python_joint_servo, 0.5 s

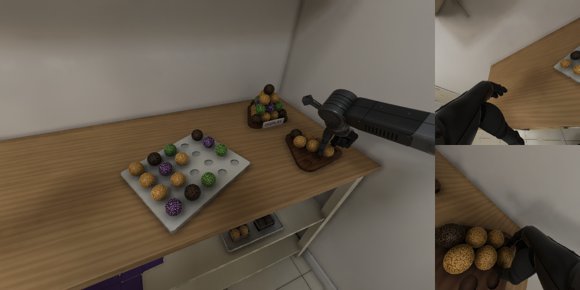R joints 118 66 -118 88 62 -86 97, 518 -537 37, 0 0 -100, 26 -96 0, 29, tips 15 15 124, 15 74 126, 7 45 62, -10 43 56, -22 41 51. L joints 149 68 -92 136 100 -111 91, 317 281 243, 0 0 -100, -88 -48 0, 96, tips 15 12 123, 21 -106 124, 4 -106 125, -13 -107 122, -28 -104 102. Torso joints 214. Base. Head -15 33. Camera 139 -23 450, 74 -21 -63, -25 -97 3
right.servo_j([2.060, 1.159, -2.060, 1.530, 1.074, -1.494, 1.701])
right.gripper.move(0.029)
right.move_thumb(0.015, 0.015, 0.124)
right.move_index(0.015, 0.074, 0.126)
right.move_middle(0.007, 0.045, 0.062)
right.move_ring(-0.010, 0.043, 0.056)
right.move_little(-0.022, 0.041, 0.051)
left.servo_j([2.601, 1.185, -1.604, 2.378, 1.740, -1.937, 1.592])
left.gripper.move(0.096)
left.move_thumb(0.015, 0.012, 0.123)
left.move_index(0.021, -0.106, 0.124)
left.move_middle(0.004, -0.106, 0.125)
left.move_ring(-0.013, -0.107, 0.122)
left.move_little(-0.028, -0.104, 0.102)
torso.move(0.214)
base.move(0.000, 0.000, 0.000)
head.move(-0.255, 0.570)

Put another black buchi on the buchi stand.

right.servo_j([2.125, 1.094, -2.039, 1.555, 1.121, -1.541, 1.649])
right.gripper.move(0.040)
right.move_thumb(0.015, 0.008, 0.124)
right.move_index(0.015, 0.084, 0.126)
right.move_middle(0.007, 0.044, 0.073)
right.move_ring(-0.010, 0.040, 0.064)
right.move_little(-0.021, 0.039, 0.058)
left.servo_j([2.599, 1.186, -1.606, 2.380, 1.737, -1.935, 1.592])
torso.move(0.215)
head.move(-0.257, 0.570)
